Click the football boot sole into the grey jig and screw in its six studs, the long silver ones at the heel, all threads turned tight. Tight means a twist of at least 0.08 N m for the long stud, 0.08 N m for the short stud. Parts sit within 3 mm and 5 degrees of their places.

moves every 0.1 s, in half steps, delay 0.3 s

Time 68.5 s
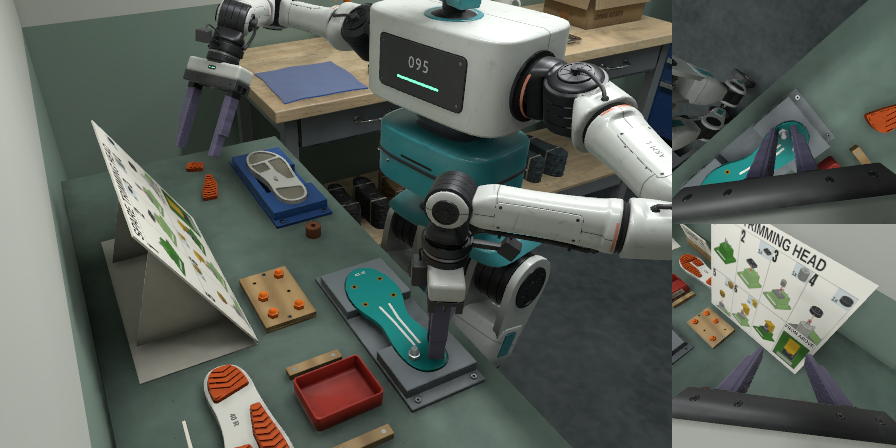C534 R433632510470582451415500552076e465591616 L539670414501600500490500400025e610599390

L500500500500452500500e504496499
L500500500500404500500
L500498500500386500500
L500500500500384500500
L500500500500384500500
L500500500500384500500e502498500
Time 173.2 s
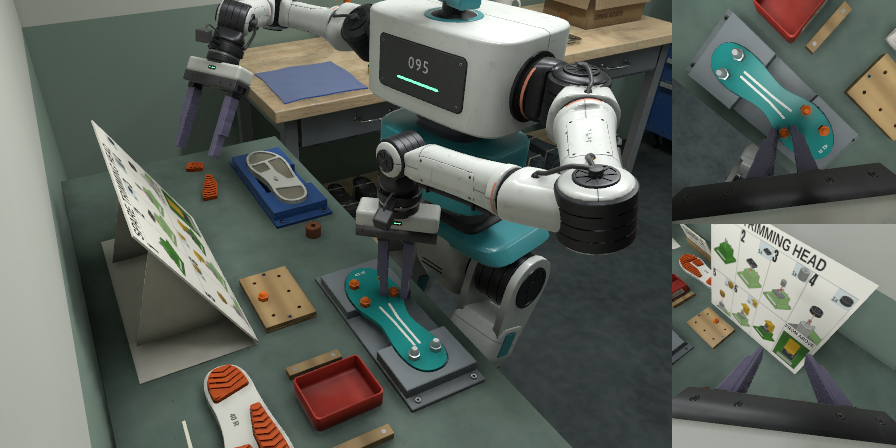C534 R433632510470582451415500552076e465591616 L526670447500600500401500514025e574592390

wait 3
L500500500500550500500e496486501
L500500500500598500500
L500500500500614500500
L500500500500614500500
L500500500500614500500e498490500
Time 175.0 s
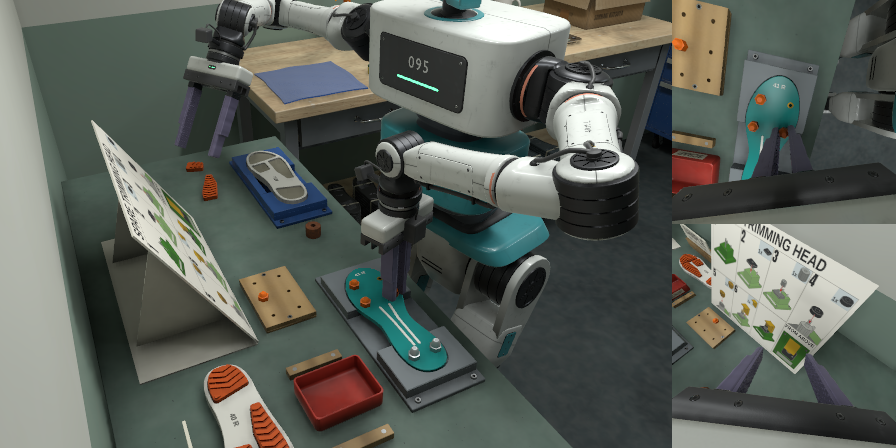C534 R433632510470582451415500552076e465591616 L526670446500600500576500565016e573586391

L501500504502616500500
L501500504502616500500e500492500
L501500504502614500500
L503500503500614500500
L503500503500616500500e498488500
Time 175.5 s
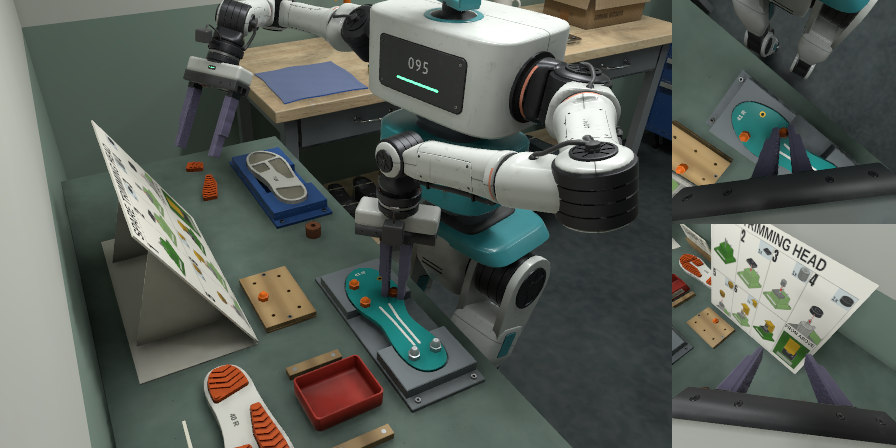C534 R433632510470582451415500552076e465591616 L525670446500600500592500462016e573585391

L503500503500616498500
L502500502500616498500
L502500502500616498500
L502500502500608500510
L502500502500566500509
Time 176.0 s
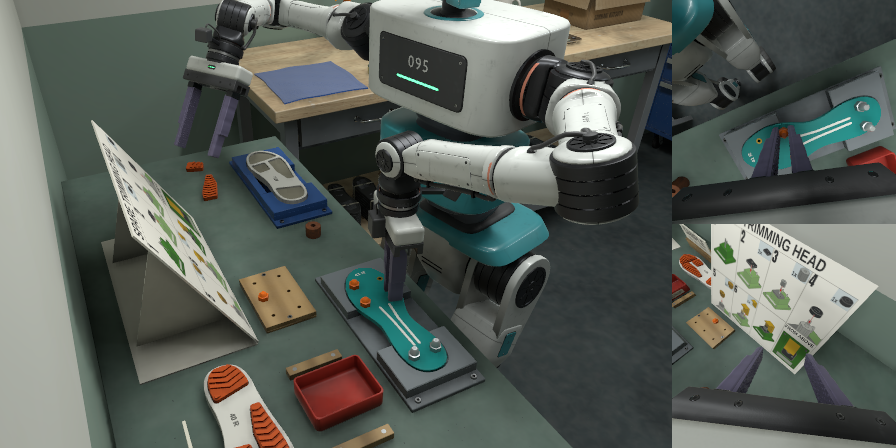C534 R433632510470582451415500552076e465590616 L525670446500600500498500400016e572582391

L502500502500522498500
hold
L500500500500500500500
hold
hold
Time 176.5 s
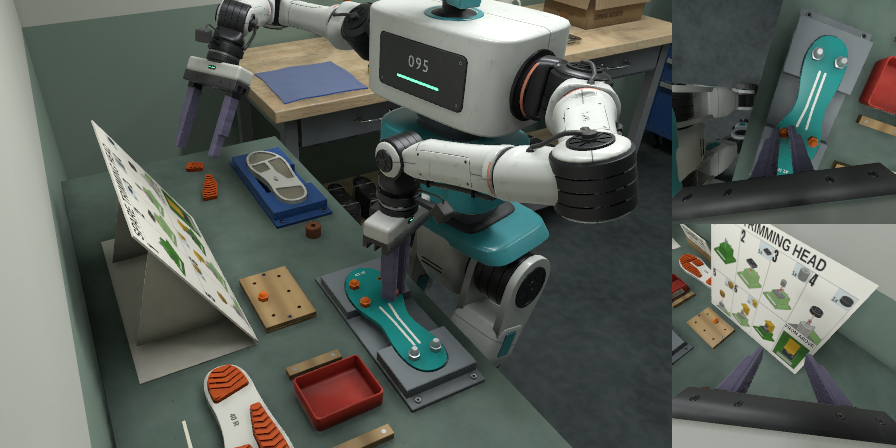C534 R433632510470582451415500552076e465590616 L526670447500600500440500420025e572582391

hold
L500500500500450500500e500496500
L500500500500402500500
L500498500500386500500
L500500500500386500500
L502500500500386500500e504504499
L500500498500384500500
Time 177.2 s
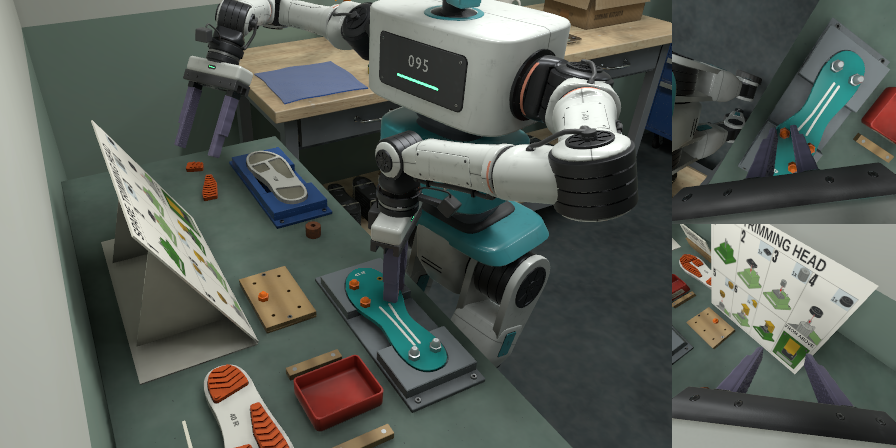C534 R433632510470582451415500552076e465590616 L526670447500600500482500402025e572582391

L500500500500384500500
L500500500500384500500e500506500
L500500500500386500500
L500500500500386500500
L500500500500384500500e503504497
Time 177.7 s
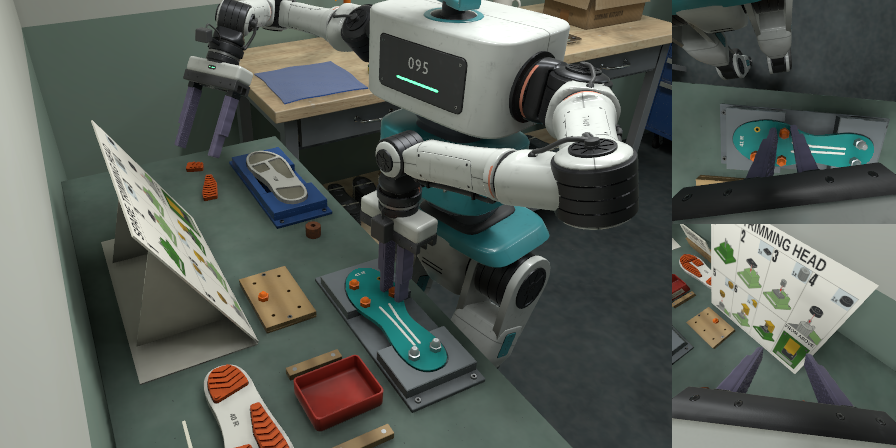C534 R433632510470582451415500552076e465591616 L526670447500600500579500439025e573584391

L500500500500384500500
L500500500500386500500
L500500500500386500500e502504500
L500500500500384502500
L498500500500384502500
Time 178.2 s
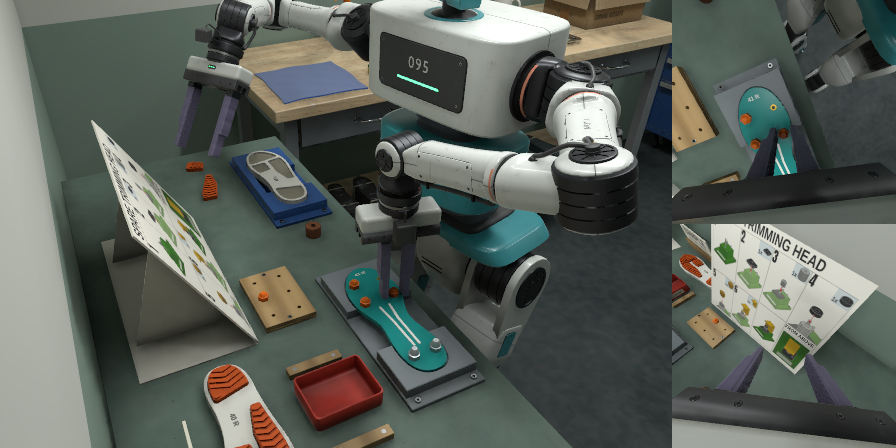C534 R433632510470582451415500552076e465591616 L526670447500600500591500542025e573586391

L500500500500386500500
L500500500500386500500e500506500
L500500500500384500500
L500500500500384500500
L500500500500384500500e500504500
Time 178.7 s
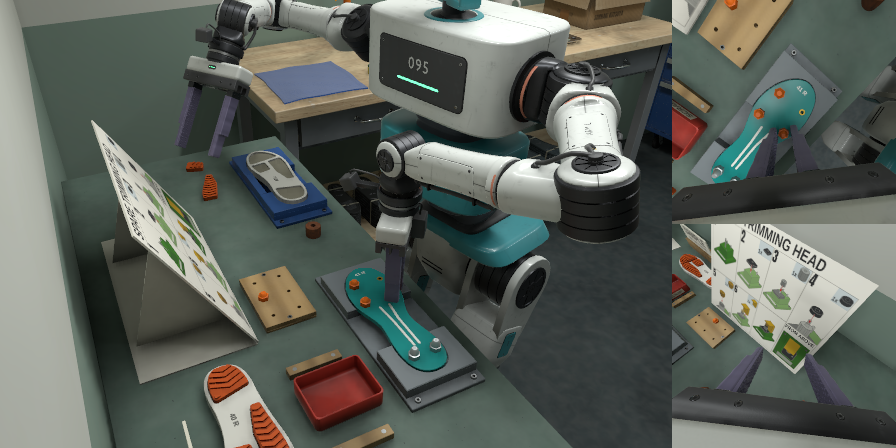C534 R433632510470582451415500552076e465591616 L526670447500600500506500600025e574588390

L500500500500386500500
L500500500500386500500
L500500500500392500475
L500500500500432500500
hold
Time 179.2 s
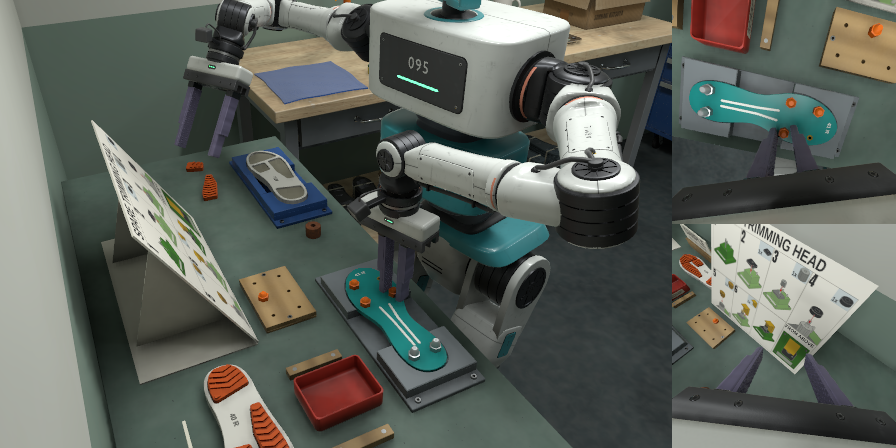C534 R433632510470582451415500552076e465591616 L526670447500600500414500551025e574591390

hold
L500500500500500500500
hold
hold
hold
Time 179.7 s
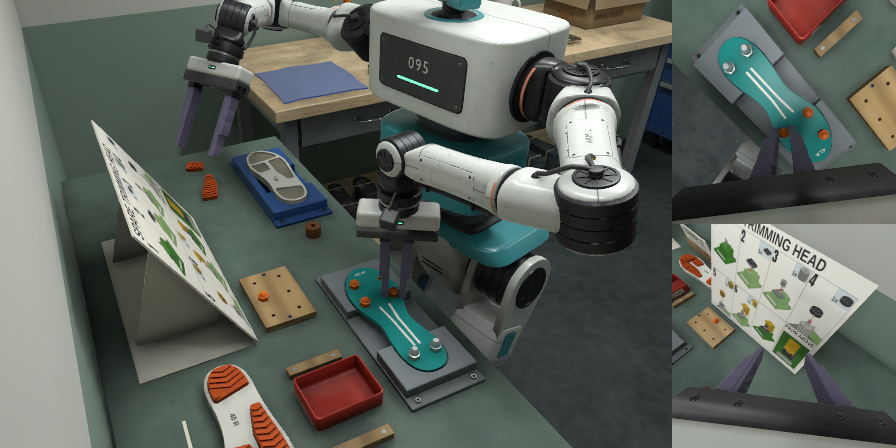C534 R433632510470582451415500552076e465591616 L526670447500600500401500513016e574592390

L500500500500548500500e498490500
L500500500500598500500
L500500500500614500500
L500500500500614500500e497488503
L500500500500614500500
L500500500500616500500
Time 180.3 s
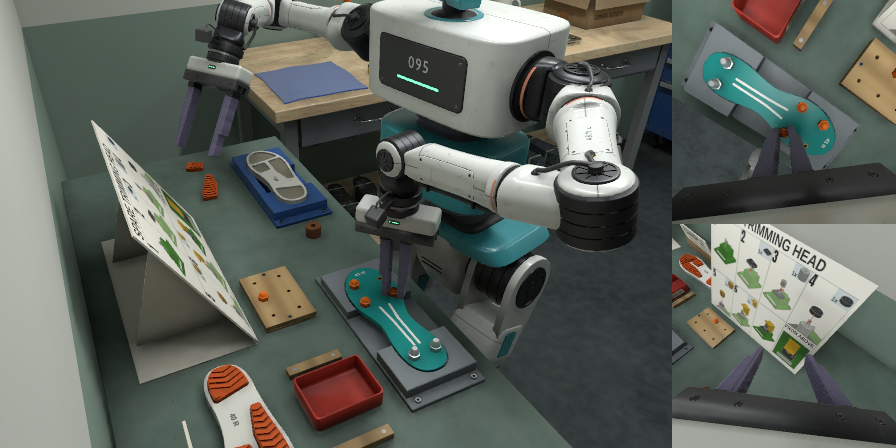C534 R433632510470582451415500552076e465591616 L526670447500600500417500556016e574590390

L500500500500616500500
L498500502500616500500e496490501
L498500502500616500500
L498500502500616500500
L498500502500614500500e496488501
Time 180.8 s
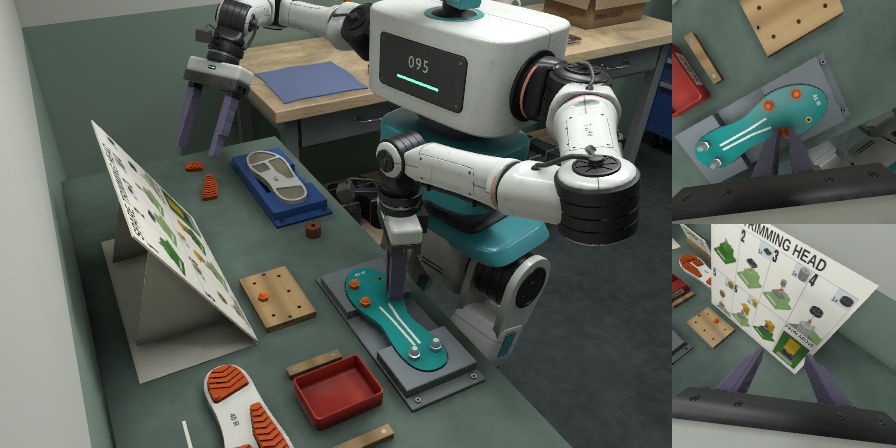C534 R433632510470582451415500552076e465591616 L526670446500600500511500599016e574588390

L498500502500614500500
L501500504500616500500
L501500504502616500500
L501500504502616500500e500490500
L501500504500616500500
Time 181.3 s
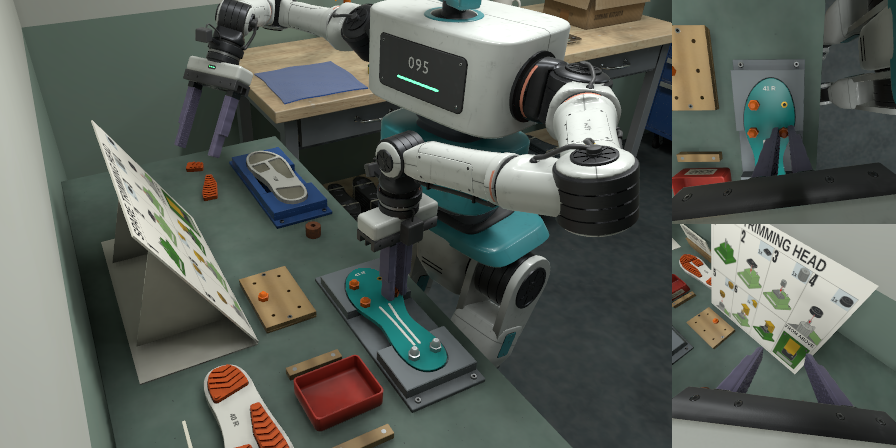C534 R433632510470582451415500552076e465591616 L526670446500600500593500537016e573586391

L501500504500616500500
L501500504502616500500
L503500503500616498500e494488501
L503500503500616500500
L503500503500614500500
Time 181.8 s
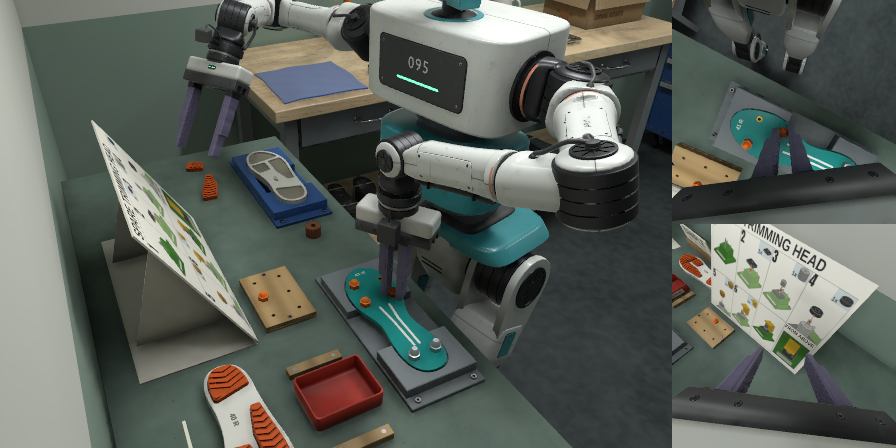C534 R433632510470582451415500552076e465591616 L525670446500600500575500434016e573584391

L502500502500614498500
L502500502500616498500e495488503
L502500502500608500510
L502500502500568500509
hold
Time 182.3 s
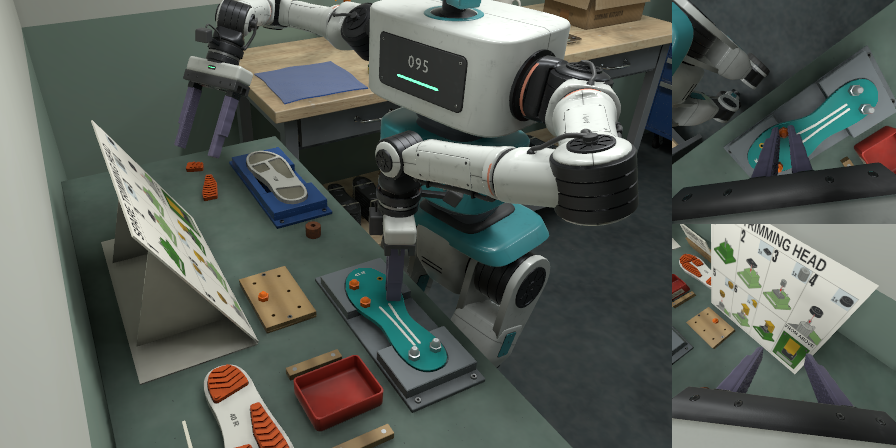C534 R433632510470582451415500552076e465591616 L525670446500600500477500403016e572582391

hold
hold
hold
hold
hold
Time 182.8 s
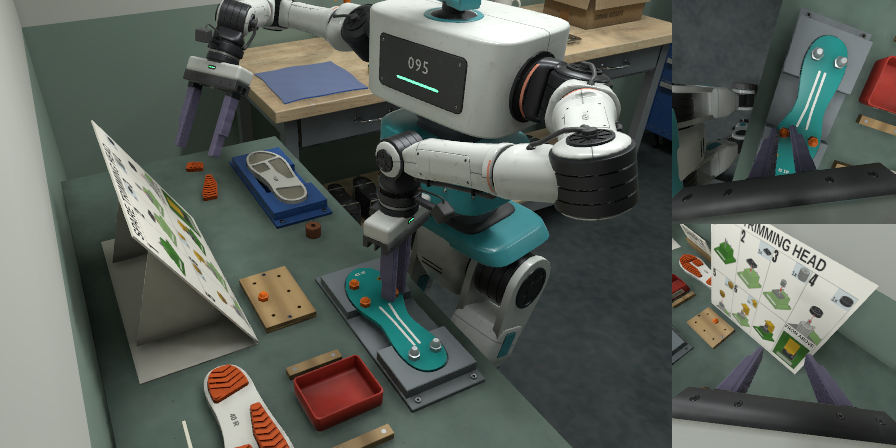C534 R433632510470582451415500552076e465591616 L526670447500600500440500420025e572581391

L500500500500452500500
L500500500500404500500
L500500500500386500500e498502500
L500500500500384500500
L500500500502384500500
L500500500502386500500
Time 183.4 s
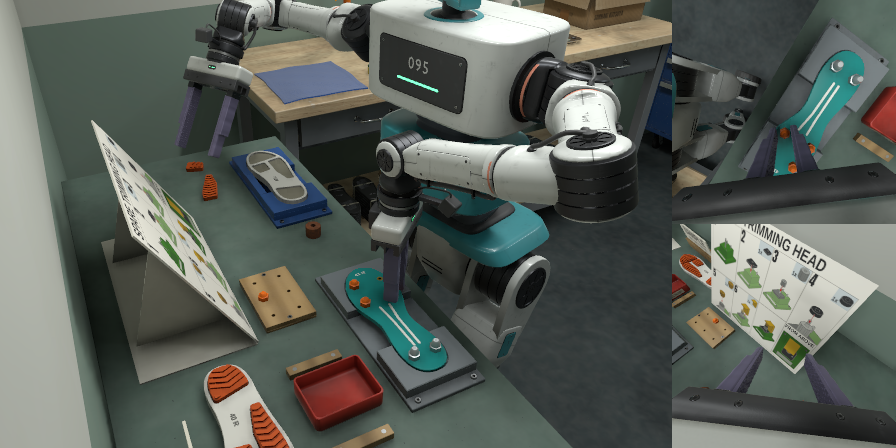C534 R433632510470582451415500552076e465591616 L526670447500600500482500402025e572582391

L500500498500386500500e502504500
L500500500500384500500
L500500500500384500500
L500500500500384500500e500502500
L500500500500386500500
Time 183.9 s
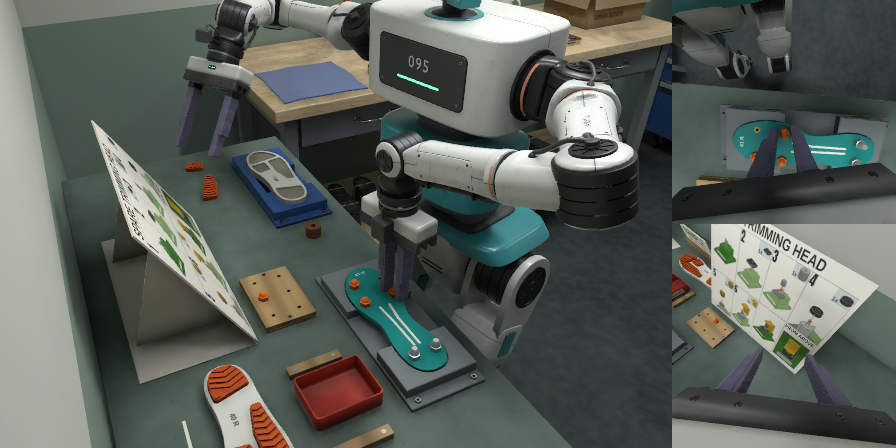C534 R433632510470582451415500552076e465590616 L526670446500600500579500438025e573584391

L500500500500386500500
L500500500500384500500
L498500500500384500500e500506500
L500500500500386500500
L500500500500386500500
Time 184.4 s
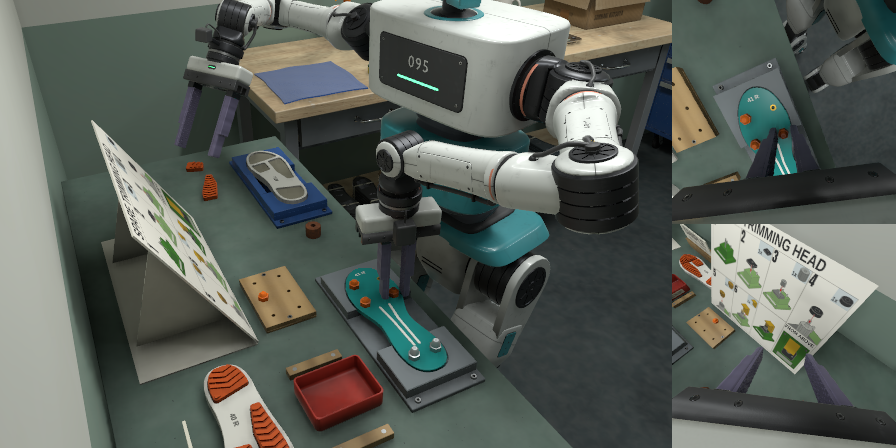C534 R433632510470582451415500552076e465590616 L526670447500600500591500541025e573586391

L500500500500384500500
L500500500500384500500e500502500
L500500500500384500500
L500500500500386500500
L500500500500386500500
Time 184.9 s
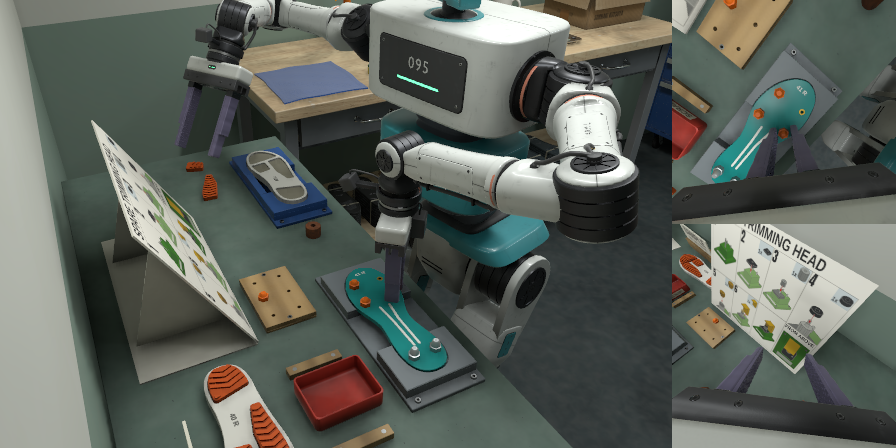C534 R433632510470582451415500552076e465590616 L526670447500600500505500600025e574588390

L500500500498384500500e500504498
L500500500498384500500
L500500500500394500475
L500500500500434500500
L500500500500476500500
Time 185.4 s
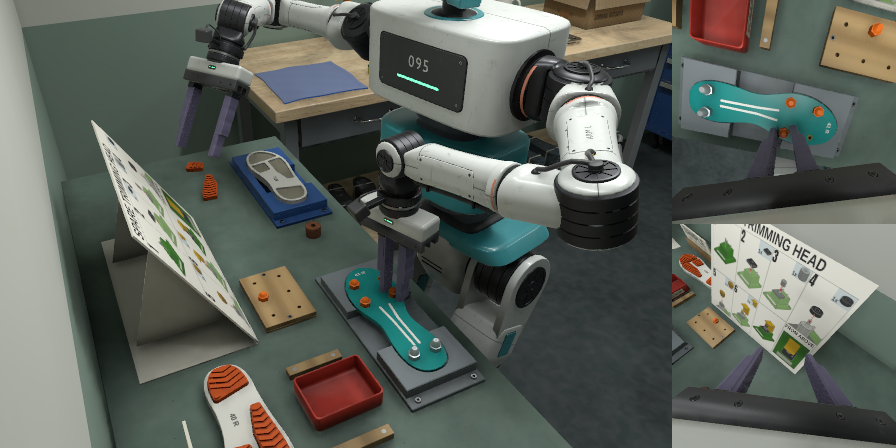C534 R433632510470582451415500552076e465591616 L526670447500600500414500550025e574590390

hold
hold
hold
L500500500500508500500
L500500500500548500500
